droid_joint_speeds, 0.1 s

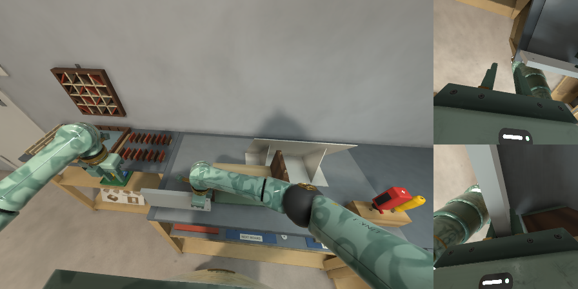R joints 53 -6 -88 63 79 -85 7, 381 103 101, 0 12 -99, 100 -2 0, 18. L joints 18 55 -17 106 102 -125 67, 386 404 236, 1 0 -100, 0 -100 0, 36. Torso joints 494. Base. Head 5 46. Camera 106 7 734, 70 6 -72, 8 -100 0

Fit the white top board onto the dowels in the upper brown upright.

[0.10, 0.09, 0.04, 0.30, 0.14, -0.23, 0.23, 1.00, 0.00, 0.00, 0.01, 0.00, 0.00, 0.00, -0.01, 0.67, 0.000, 0.000, 0.000, 0.00, 0.00, 0.00]
